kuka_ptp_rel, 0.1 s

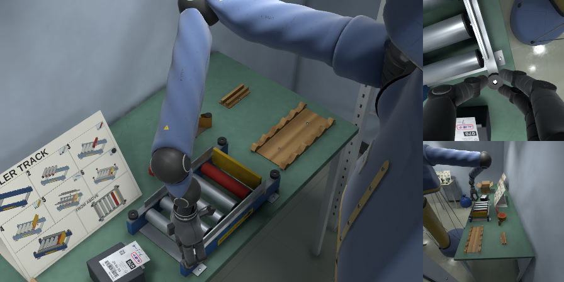R joints 85 29 -117 121 -67 -20 49, 537 -97 89, 1 0 -100, -64 77 -1, 17, tips 0 -21 176, 15 19 177, -15 19 178. Torso joints 878. Base. Camera 296 779 1460, 14 -68 -72, -98 -20 1

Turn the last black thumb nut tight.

PTP_REL {A1 -0.27, A2 0.14, A3 0.29, A4 -0.02, A5 -0.23, A6 -0.10, A7 6.41}
GRIP(1.4)
